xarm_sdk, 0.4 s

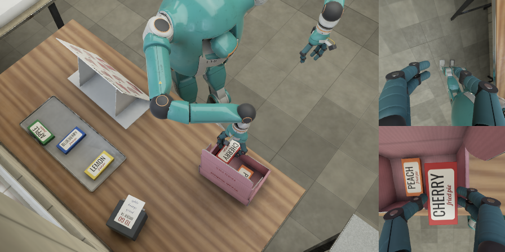R 523 -177 120, 8 -23 -97, -92 -38 2, 55, tips 0 -36 145, 12 36 147, -12 36 146. L 371 299 247, 7 -17 -98, -1 -99 17, 46, tips 0 32 146, 12 -31 146, -12 -31 146. Base. Camera 952 -596 1479, -40 22 -89, 49 87 -1
right.set_servo_cartesian([523.0, -177.2, 120.2, 179.1, -14.3, -67.1])
right.set_gripper_position(368)
right.move_thumb(0.0, -35.8, 145.4)
right.move_index(11.5, 36.0, 146.5)
right.move_middle(-11.5, 35.9, 146.4)
left.set_servo_cartesian([371.4, 298.5, 246.9, 170.3, -4.2, -0.1])
left.set_gripper_position(310)
left.move_thumb(0.0, 32.2, 145.5)
left.move_index(11.5, -31.0, 146.3)
left.move_middle(-11.5, -30.8, 146.4)
base.move(0.0, 0.0, 0.0)

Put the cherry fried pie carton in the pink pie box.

right.set_servo_cartesian([558.0, -212.9, 78.6, 179.7, -14.2, -67.1])
right.set_gripper_position(268)
right.move_thumb(0.0, -18.9, 141.6)
right.move_index(11.5, 22.9, 144.3)
right.move_middle(-11.5, 22.2, 144.4)
left.set_servo_cartesian([371.4, 298.2, 247.1, 170.3, -4.3, -0.1])
left.set_gripper_position(313)
left.move_thumb(0.0, 32.5, 145.7)
left.move_index(11.5, -31.4, 146.4)
left.move_middle(-11.5, -31.2, 146.4)
base.move(0.1, 0.1, 0.0)
